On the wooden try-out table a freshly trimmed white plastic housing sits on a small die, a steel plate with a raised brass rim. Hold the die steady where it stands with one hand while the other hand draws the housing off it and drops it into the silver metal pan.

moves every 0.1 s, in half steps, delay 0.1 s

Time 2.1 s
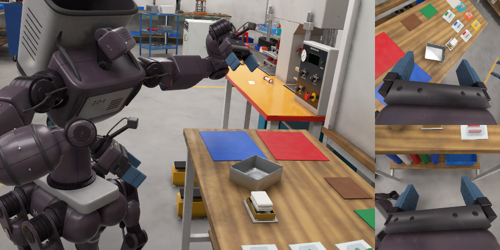C520 R478610460576563511524488404094e364607424 L556560560546560435427484434094e538579664

R573512519505504494500 L509556411492528501500e511472486
R572512520505504494500 L508552421494526501500e512458479
R571512517504504495500 L508546431497522500500e511442478
R567514516504504495500e546524504 L506538445500516500500e509438479
R563514515504502495500e564534517 L506530461501512498500e515474476
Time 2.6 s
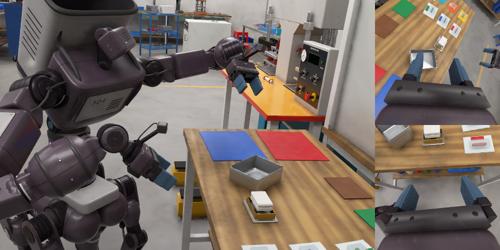C520 R500614465580559512520492402094e390621426 L559576538529558424414482453058e542565658

R557510516504502495500e562540520 L507526464504512498500e529536462
R555520515505502497500 L511542452506514499500e543576445
R556512507504504495500 L512538442507514498500e541564435
R555510515504504495500 L507544438511516496500e538558425
R564516517504502495500 L509556427517518496500
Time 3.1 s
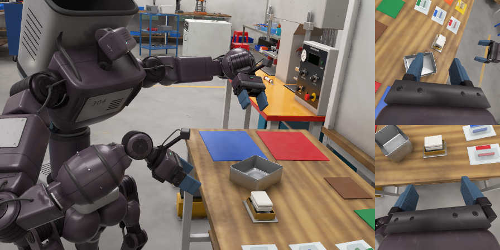C520 R514617469582556512517495402094e402628430 L561584526522561424409485462058e549575648

R571528515505502497500 L512572419522520495500
R571526515504504495500 L511570421525518495500
R567520516502504494500 L508564424527516496500
R565524515504502495500 L510568425528516497500
R564528511504502495500 L510574425528514497500
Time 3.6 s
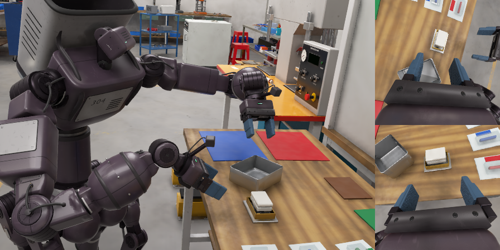C520 R532623474584552512515498401094e417634438 L563602505511576436403495477058e558589621

R558528512503502497500 L509574430528512497500
R546524510501502498500 L504566439525510498500
R538520508501502498500 L504558449521508499500
R526516506 L502544463513504500500
R519510502 L502530476
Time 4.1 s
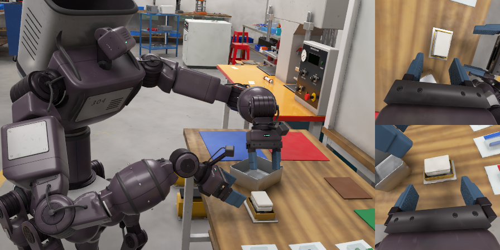C520 R546630477585551511513500401094e427637446 L565620488506589455401500487058e559595596

R509504502 L500514490
L500504497
hold
hold
R513506500
R530510501
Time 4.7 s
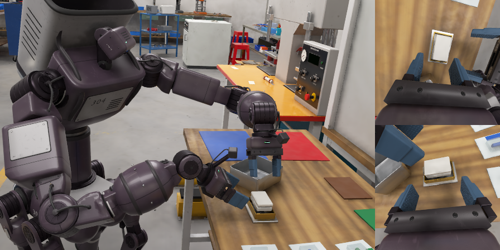C520 R547631477586551511513500401094e429637447 L565623486506589456401500487058e558597592

R540512502
R539516503 L501502498
R530518501 L494512492
R522520502 L489524485500502500500
R513522500 L488536480
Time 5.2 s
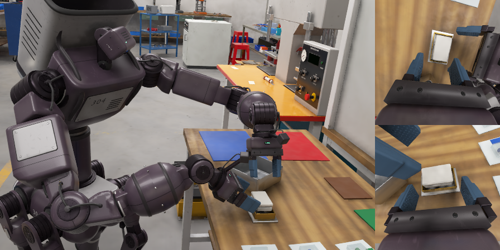C520 R556634478585551511513500401094e436636450 L564624485506589455401500487058e558598592

R510522500 L492542478500502500500
R509520502 L495540481
R509518502500500500460 L500534484
R504510501500500500460 L502528488
R500504500500500500460 L500528490
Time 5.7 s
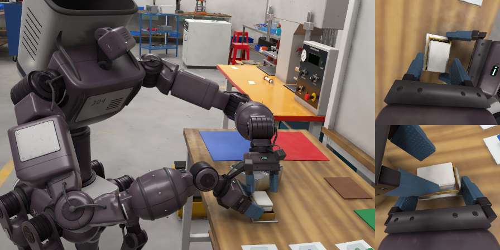C520 R559640478586551511513500401094e437638453 L563635480505589455401500488058e556603587

L500524490
L501520493
R500502500500500500490 L501510496
R500502500500500500490
R500502500500500500490
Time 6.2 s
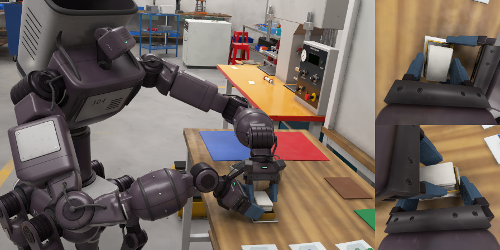C520 R559640478586550511513500401090e437638453 L563640478505589455401500488058e555605585

L500500500499500502460
L500500500499500502460
L500500500500500500460
L500500500500500497460
L500500500500500500490
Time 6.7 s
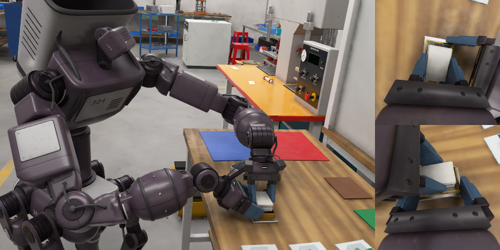C520 R559640478586550511513500401090e437638453 L563640478506589455401500488044e555605586

L500500500500500500490
L500500500500500500490
hold
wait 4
L500486500
L502468501
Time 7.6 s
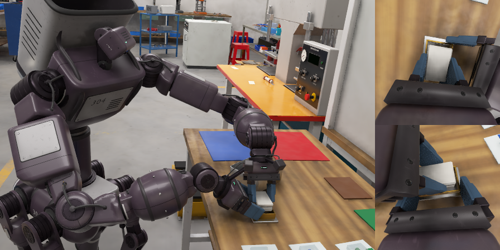C520 R559640478586550511513500401090e437638453 L563640478505589455401500488044e555605586

L503446505
L504434517500496500500
L507438545500490500500
L510450576500482500500
L512476598500478500500
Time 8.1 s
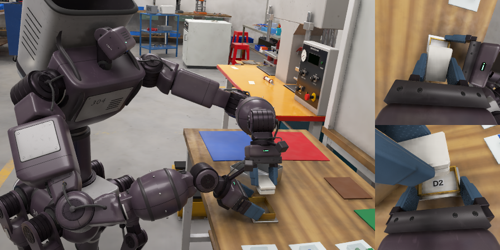C520 R559640478586550511513500401090e437638453 L564626483507589455401500485044e557599590

L513500607502476501500
L512516611502474501500
L512520608500474500500
L508522600500480500500
L508522587502486501500
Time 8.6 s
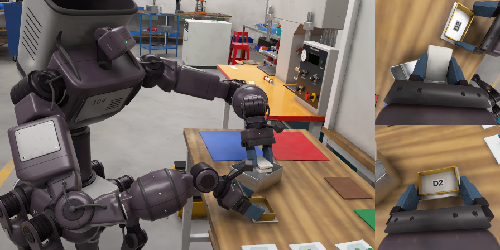C520 R559640478586550512513500401090e437638453 L566625511517589457407500463044e558595617

L507518563502490501500
L504514539
L502508517500498500500
hold
L500500500
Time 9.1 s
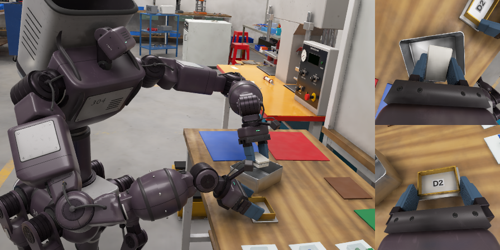C520 R559640478586550512513500401090e437638453 L568629526520589459411500455044e555591632

hold
L500504500
L503520500
L504538501
L504550501
L501552498500500500512
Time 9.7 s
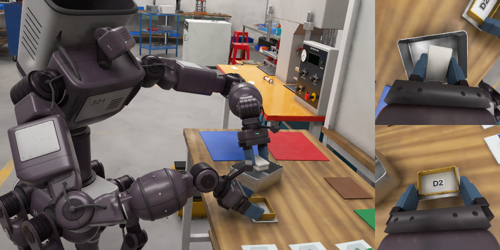C520 R559640478586550511513500401090e437638453 L568633526520589459411500455044e554593632

L500542500
L500528500
L500512500
hold
hold
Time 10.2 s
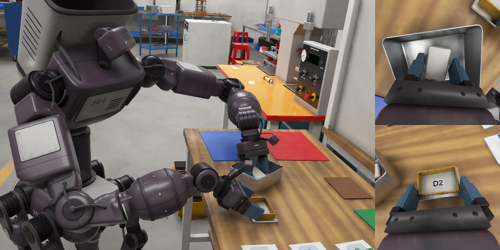C520 R559640478586550511513500401090e437638453 L568643526520589459411500455056e553598632

hold
hold
hold
R501502498500500500510
hold
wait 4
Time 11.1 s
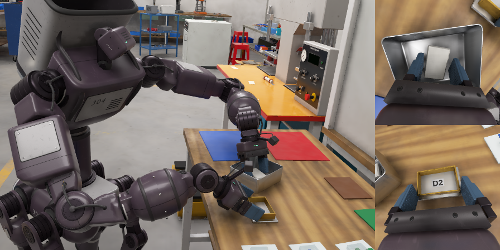C520 R559640478586551511513500401094e437638453 L568643526520589459411500455056e553598632

R494492501 L500492500
R486480499 L500478503
R471464497e484492479 L498458506
R459448497e477488471 L494438511
R453440495e474486468 L490426515500500500538
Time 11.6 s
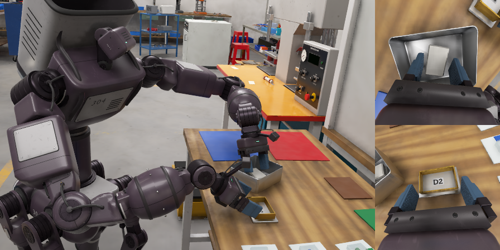C520 R555635477586550511513500401094e434636449 L568636527521589459411500455056e554593633

R453438495 L489422522
R460448495 L487428525
R471462497 L486438527
R484478497 L488456524
L493470518
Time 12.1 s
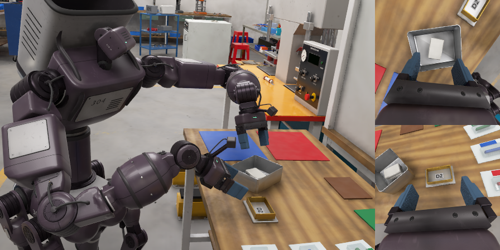C520 R545622476586550511513500401094e430634444 L565618533521589459411500455077e553583638

R500498500 L495484509
hold
hold
hold
hold
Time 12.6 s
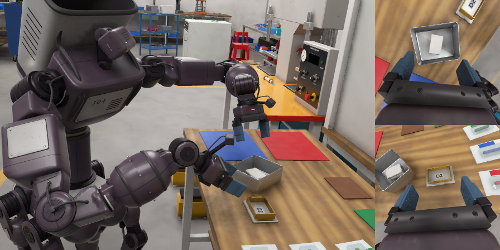C520 R544621476586550511513500401094e429633443 L564614535521589459411500455094e553579641

hold
hold
hold
hold
hold
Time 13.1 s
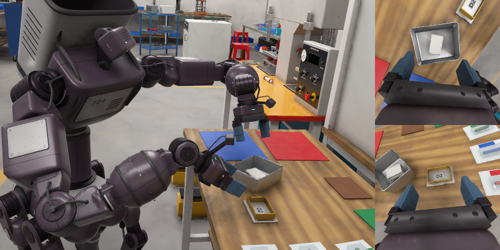C520 R544621476586550511513500401094e429633443 L564614535521589459411500455094e553579640

done
